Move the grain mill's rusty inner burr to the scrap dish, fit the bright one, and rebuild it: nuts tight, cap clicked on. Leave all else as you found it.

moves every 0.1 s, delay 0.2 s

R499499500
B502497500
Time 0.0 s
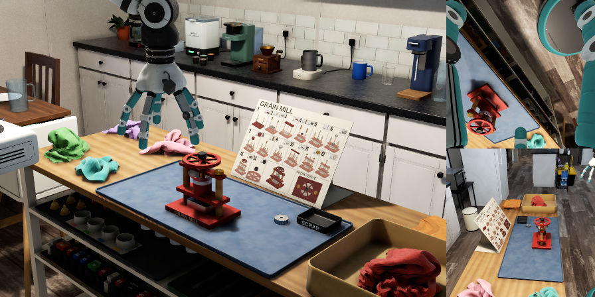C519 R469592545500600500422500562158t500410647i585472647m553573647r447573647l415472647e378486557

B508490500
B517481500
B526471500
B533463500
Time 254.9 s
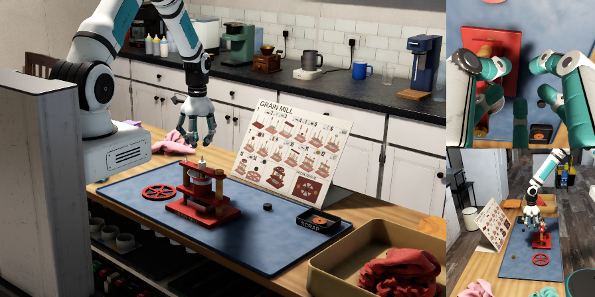C519 R479649690501600499599500515042t500471646i527491646m517523646r483523646l472491647e450514624

R489539523501451500500
R491544519501452500500
R493546514501455500500
R495548509501460500500
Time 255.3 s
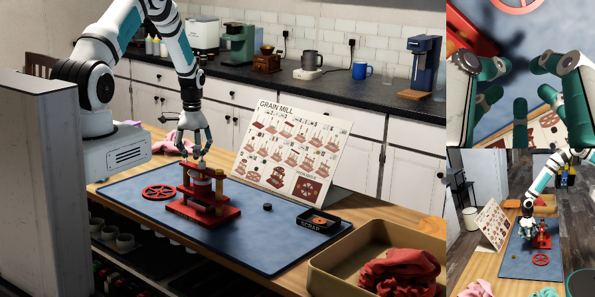C519 R475664700500600499570500571042t500471646i527491646m517523646r483523646l472491647e450525633

R497545505501466500500
R499536502501476500500
R500525500501485500500
R500511499
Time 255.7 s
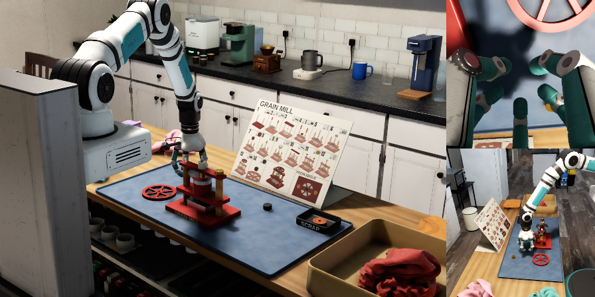C519 R473686704500600499519501598042t500471646i527491646m517523646r483523646l472492647e451545642

R500502498
hold
R500499499500500500500
R500499499
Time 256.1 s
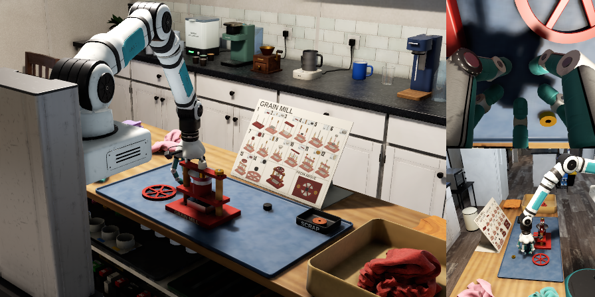C519 R473689704500600500513500599042t500471646i527491646m517523646r483523646l472492647e451547643

R501496500
R502488504
R504483513
R508484528
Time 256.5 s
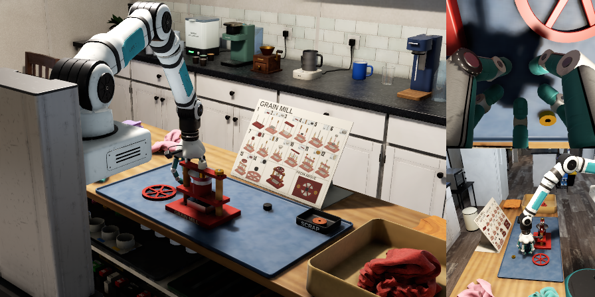C519 R473687705500600500513500599042t500471646i527491646m517523646r483523646l472492647e451546643

R511491538
R512500541
R510506537
R507512525
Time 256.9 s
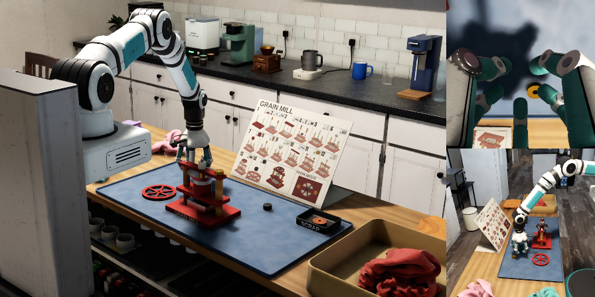C519 R477683718500600500513500599042t500471646i527491646m517523646r483523646l472492647e451552644

R504514513
R502510504
hold
R500499499
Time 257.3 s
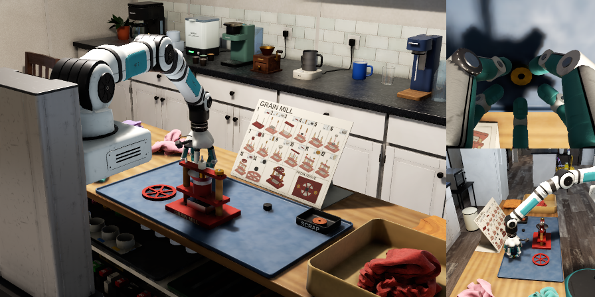C519 R480689728500600499513501599042t500471646i527491646m517523646r483523646l472492647e452570647

hold
R500500499
R500504499
R500509498
R500510498
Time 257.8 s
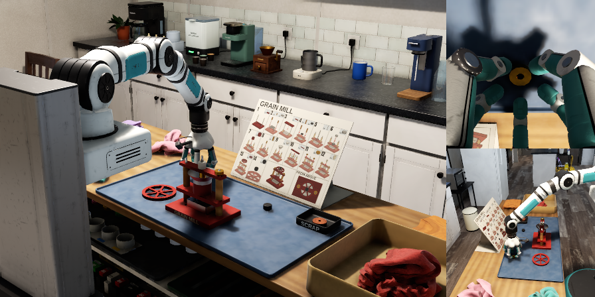C519 R480689728500600500513500599042t500471646i527491646m517523646r483523646l472492647e452571647

R500508498
hold
hold
Rt500501500i499501500m499499500r501499500l502500500
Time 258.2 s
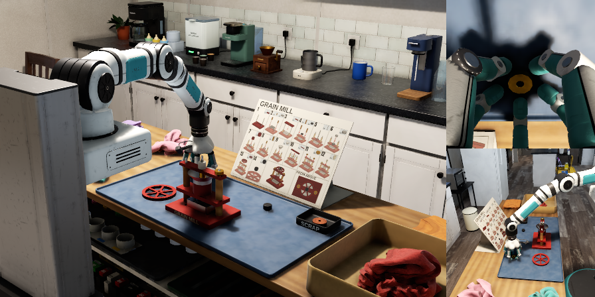C519 R480693728500600500513500599042t500471646i527491646m517523646r483523646l472492647e452575646

R500499499t500504500i496502500m497496500r503497500l505501500
Rl505501500
Rt500504500i496501500m497496500r503496500l505502500
Rt500504500i496501500m497496500r503496500l505502499
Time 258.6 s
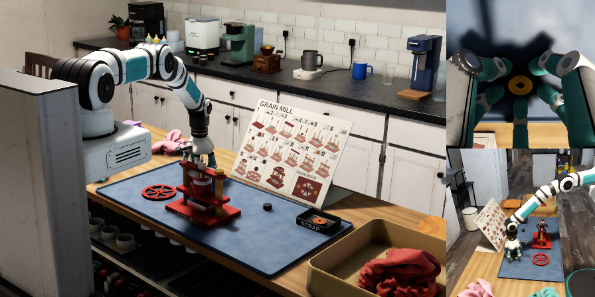C519 R480693728500600500513500599037t500473646i526492646m515521647r484522646l475492647e452575646

Rt500504500i496501500m497496500r503496500l505502499
Rt500504500i496501500m497496500r503496500l505501500
Rt500504500i496501500m497496500r503496500l504501500
Rt500499500i496501500m500499500r503496500l500499500
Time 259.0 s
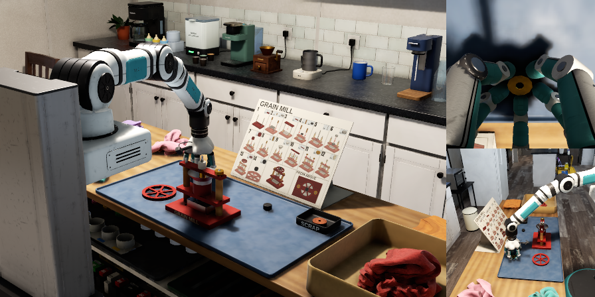C519 R480693728500600500513500599027t500478646i521493646m512517647r488517647l480494646e452575646

Rt500501500i499501500m498498499r501498499l502501499
Rt500508496i491503495m493491494r506491494l511504494
Rt500514493i483506490m488484489r511485489l519506489
R500498498t500515492i481506488m487483488r512483488l521507488
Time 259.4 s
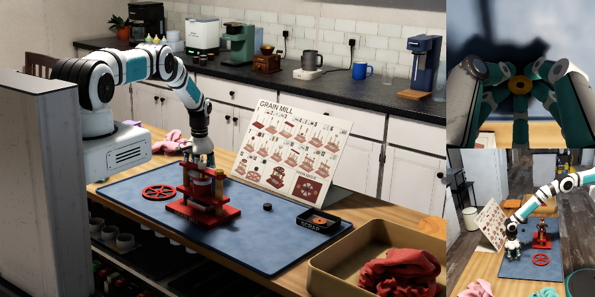C519 R480693728500600500513500599024t500478647i519493647m511516647r489515647l481494647e452575646

R500495498m488483487
R500492498i481506488m488482487r511483488l520507488
R500490499t500515492l521507487
R500488499i481507488r512482487
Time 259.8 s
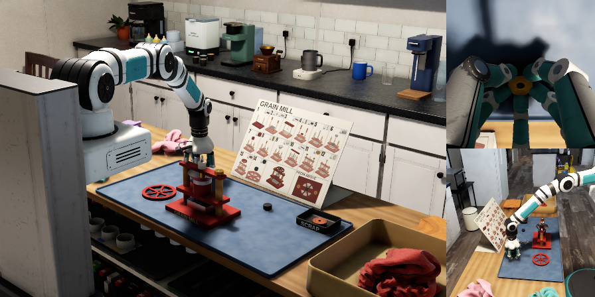C519 R480693728500600500513500599021t500480646i518494646m510515646r490515646l483494646e452575647

R500485499i480507488m488481487
R500484498t500516491i480507487m488481486l522508486
R500488498r512481486
R500495498
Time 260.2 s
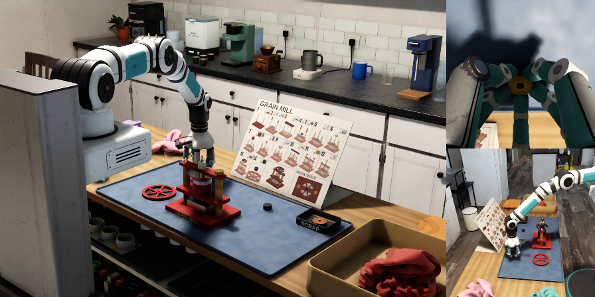C519 R480687728500600500513500599021t500480646i518494646m510514646r490515646l483494646e452569646

hold
hold
hold
hold
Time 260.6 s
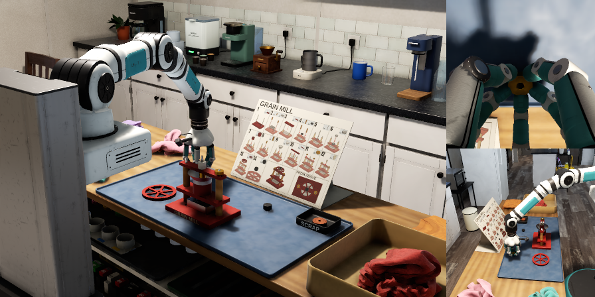C519 R480686728500600500513500599021t500480646i518494646m510514646r490514646l483494646e452568646

R500498498
hold
R501498498
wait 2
Rm489480486r511481486
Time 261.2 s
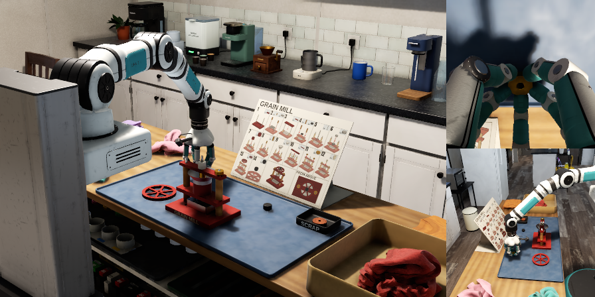C519 R480686728500600500513500599021t500480646i518494646m510514646r490514646l483494646e452568646

R499492496500495500500
R499479493500487500500
R498467485500475500500
R497461474500461500500
R496461465500452500500
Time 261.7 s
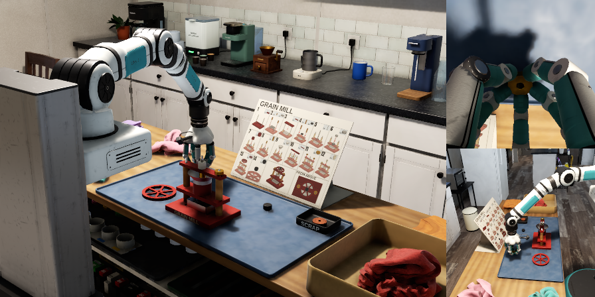C519 R480682727500600500504500600021t500480646i518493646m510514646r490514646l483494646e452563646

R496466463500449500500
R496472463500449500500i480508487l523507485
R496476464499449500500
R496477464499449500500
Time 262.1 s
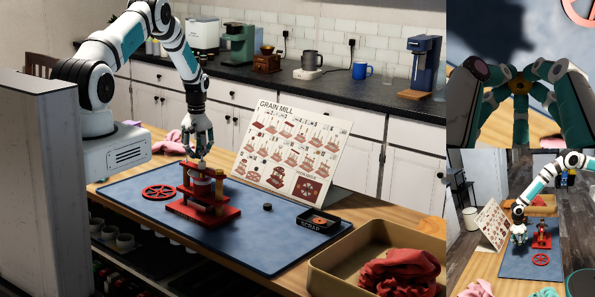C519 R478666712500600501435500576021t500480646i518493646m510514646r490514646l483494646e451534638

R495477464499449500500
R495477464499448500500r510481487
R496477463499448500500
R496476460500449500500
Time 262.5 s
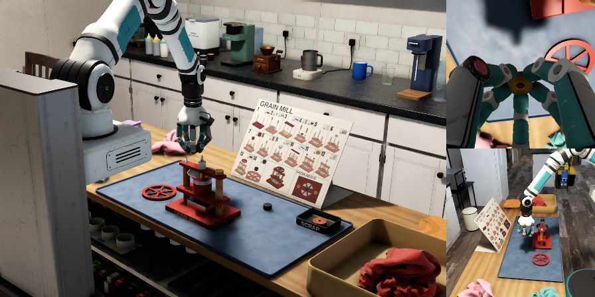C519 R476657699500600501402500521021t500480646i518494646m510514646r490514646l483494646e449523631

R495476456500450500500
R494478455499453500500
R495487461499465500500
R497496472499478501500
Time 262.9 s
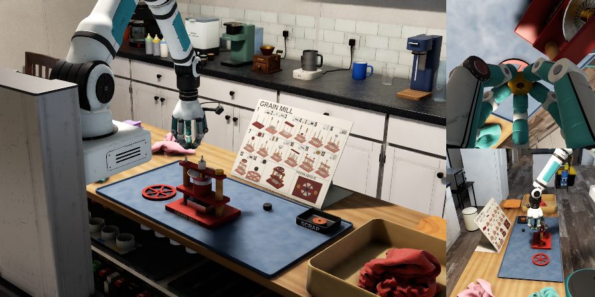C519 R473648683500600501415501448021t500480646i518494646m510514646r490514646l483494646e447509619

R499500485499489501500
hold
hold
R499506499t500517490i479507487m490480487l522509485
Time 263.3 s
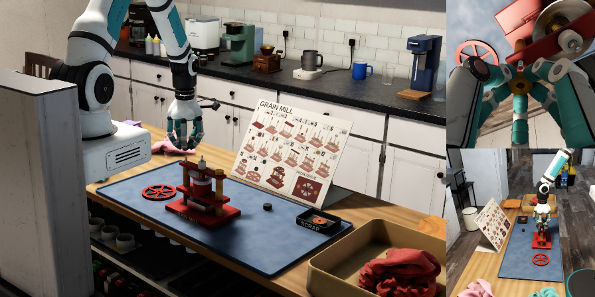C519 R472645671500600500440500420021t500480646i518494646m510514646r490514646l483494646e445503612

R499514498
R500515499
R501512499
R501508499
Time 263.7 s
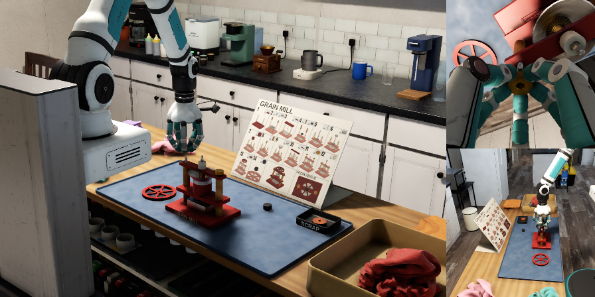C519 R471648671500600499440499420021t500480646i518494646m510514646r490514646l483494646e446504614

R500506498
R500503498
hold
hold
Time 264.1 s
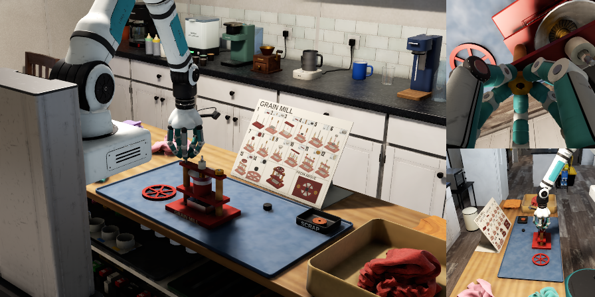C519 R472653671500600499440499420021t500480646i518493646m511514646r490514646l483495646e447507617

R500503499i479508486m489480486r510480486l523507485
R500506499501504500500t500518490i478508486m488479486r510479486
R500504499501522500500l524508484
R500501498500542500500
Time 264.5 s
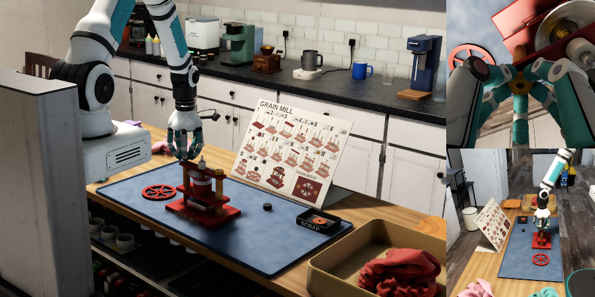C519 R471654671500600500439499421021t500480646i518494646m511514646r490514646l483494646e448507617

R500500498500551500500m488479485
R500500498500553500500
R500500498500554500500
R500500498499554500500
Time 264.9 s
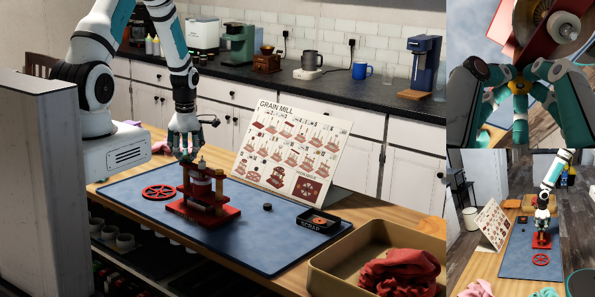C519 R471655671500600500402500478021t500480646i517493646m511514646r490514646l483495646e448508618

R500500498500554500500
R500500498500554500500
R500500497500553500500
R500500497500553501500
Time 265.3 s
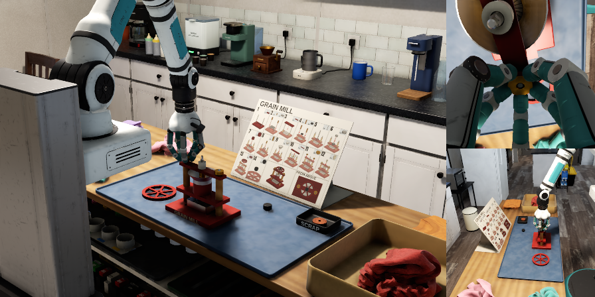C519 R472655671500600500416500555021t500480646i517493646m510514646r490514646l483495646e448508618

R500500497500554501500
R500500497500554500500
R499500497500554500500
R499500497500554501500i479509485l524506484
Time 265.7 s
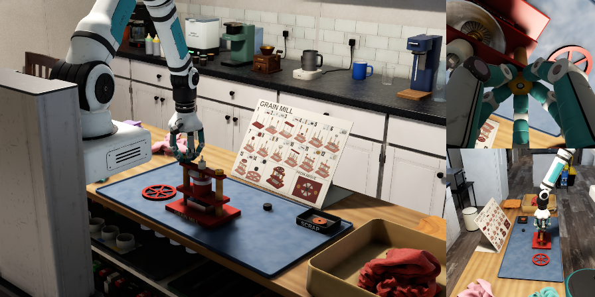C519 R472655671500600500471500596021t500480646i517493646m511514646r490515646l483495646e448508618

R499500497500554501500
R499500497500553500500
R499500498500553500500
R499500498500554501500
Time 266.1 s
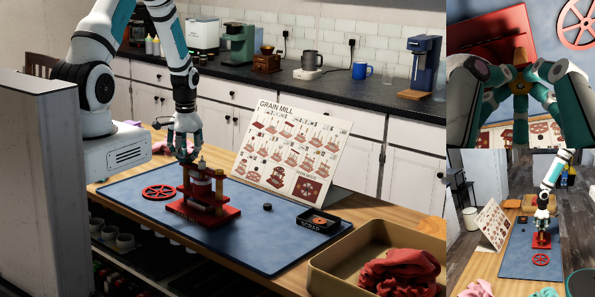C519 R472655671500600500548500588021t500480646i517494645m510514646r490515646l483494646e448508618

R499500498500554501500
R499500498500554500500
R499500498500554500500
R499500498500554500500
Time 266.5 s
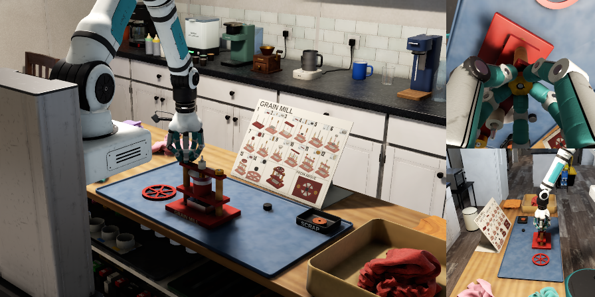C519 R472655671500600500598500518021t500480646i518494645m510514646r490514646l483494646e448508618

R499500498500553500500
R499500499500553500500
R499500499501554500500
R499500499501554500500
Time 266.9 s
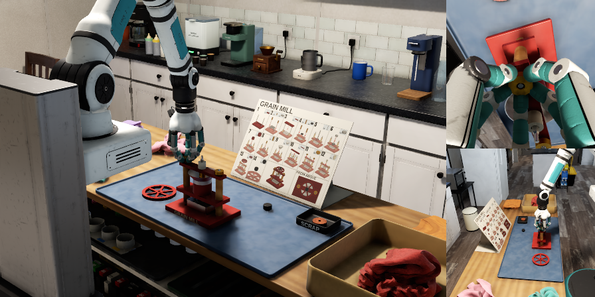C519 R472655671500600499582499443021t500480646i518494645m510514646r490514646l483494646e448508618

R499500499500553500500t500516491i480507488m489480487r510481487l521507487
R499500499500538500500t500508496i491503495m495490495r504491495l510503495
R500500499500517500500t500499500i499500500m499500500r500500501l500500501
Ri500500499m500501500r499500500l499500500
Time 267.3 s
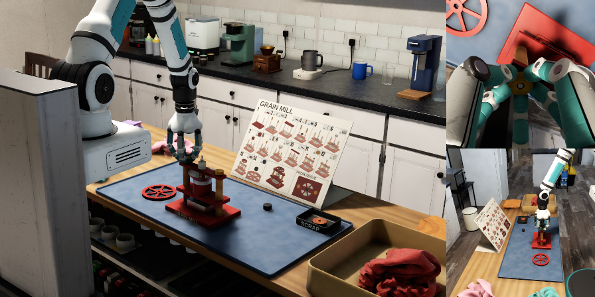C519 R472655671500600499529499404021t500480646i518494645m510515646r490514646l483494646e448508618

R500500499i500500499r499500500
Rt500500499i500500499m500500499r499500499l500500499
Rt500498500i501500500m501501499r499501499l499499499
Rt500497500i503500500m502502499r498502499l497498499
hold
Rt500499500l498499500
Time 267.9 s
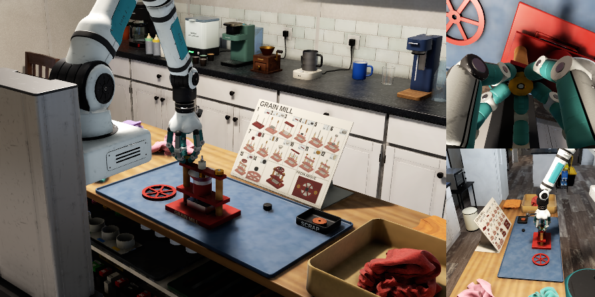C519 R472655671500600499522499402027t500477646i520493646m512517646r489517646l481494646e448508618

Rm502502501r498502501l498500501
Ri501499501l498500501
Rl498500501
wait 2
R500498499t500499501
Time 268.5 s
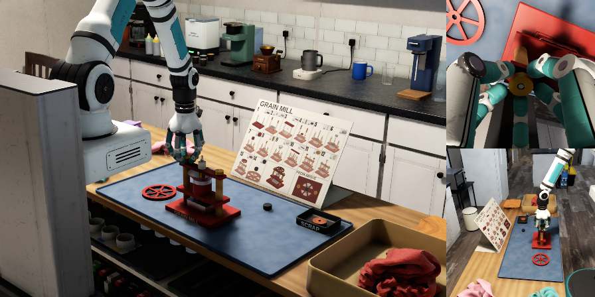C519 R472655671500600499522499402033t500476646i524492646m514520647r486520647l477492646e448508618

R500498499501496500500
R501498499501478500500
R501499498500458500500
R500499498500449500500
R500499499500447500500
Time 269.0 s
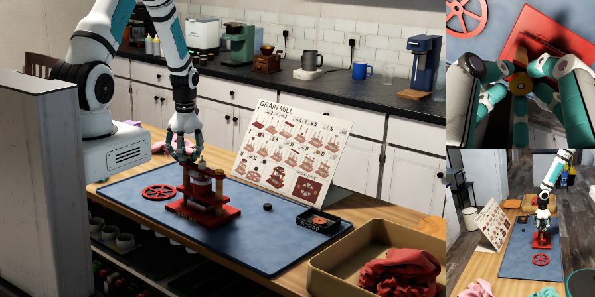C519 R472654671500600500543500410033t500475647i524492646m514520647r486520647l477492646e448508618

R500499499500446500500
R500499499500446500500
R500499498500446500500
R500499498500447500500
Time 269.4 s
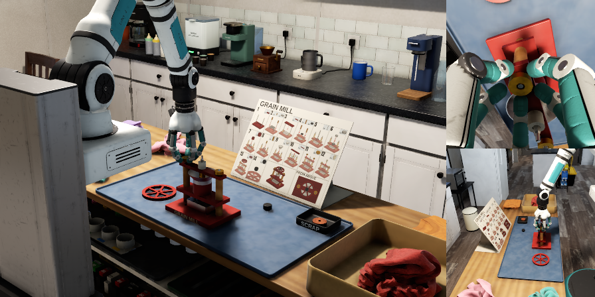C519 R472655671500600500597500476033t500475647i524492646m514520647r486520647l477492646e448508618

R500499498500447500500
R500499499500446500500
R501499499500446500500
R501499499500447500500
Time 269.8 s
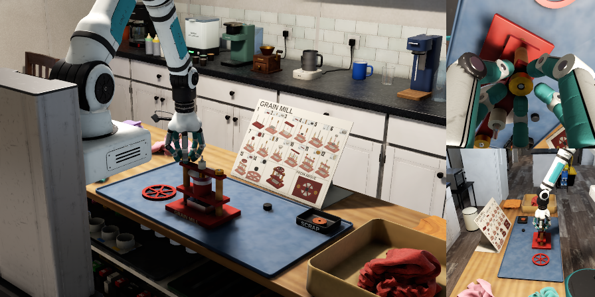C519 R472654671500600500590500544033t500475647i524492646m514520647r486520647l477492646e448508618

R500499498500447500500
R500499498500446500500
R500499499500446500500
R500499499500447500500
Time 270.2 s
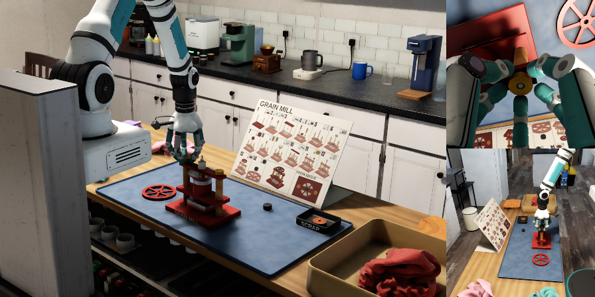C519 R472654671500600500522500598033t500475647i524492646m514520647r486520647l477492646e448508618

R500500499500447500500
R500499498500446500500
R500499498500446500500
R500499498500446500500
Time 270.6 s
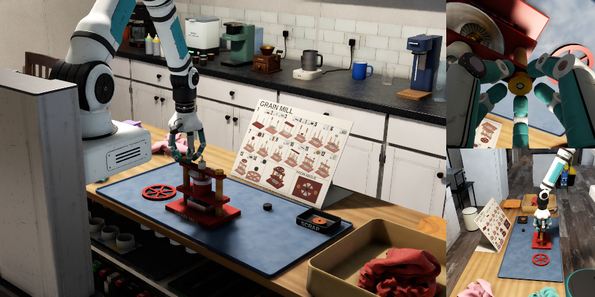C519 R472655671500600500446500584033t500475647i524492646m514520647r486520647l477492646e448508618

R500499499500447500500
R500499499500447500500
R500499499500446500500
R500499498500446500500
